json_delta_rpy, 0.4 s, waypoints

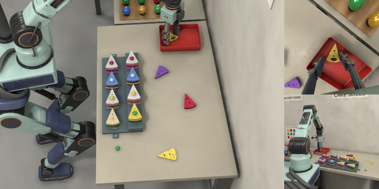R 620 56 25, 0 0 -100, 74 67 0, 58. Base. Camera 248 -1153 1365, 11 56 -82, 98 -21 -2

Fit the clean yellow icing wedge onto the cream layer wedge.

{"arm": {"position": {"x": -0.7, "y": -5.3, "z": 42.5}, "rotation": {"roll": 0.0, "pitch": -0.1, "yaw": 0.5}}, "base": {"forward": -0.1, "left": 0.0, "turn_left": 0.0}}
